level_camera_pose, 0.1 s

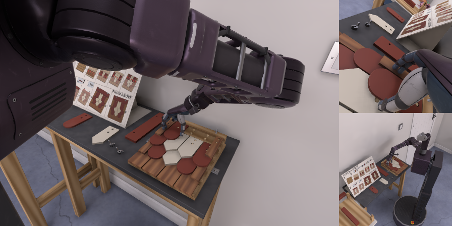R 39 411 588, -7 99 -9, -85 -1 53, 62, tips 12 2 105, 20 76 105, 5 76 105, -9 35 47, -18 35 43. Base. Camera 475, 3 50 87, 100 -6 0
R510603397493599491415499553062t500500500i500500500m500500500r500500500l500500500 B500500500

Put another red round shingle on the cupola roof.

R510602397493599491415499553063m500501500r500499500
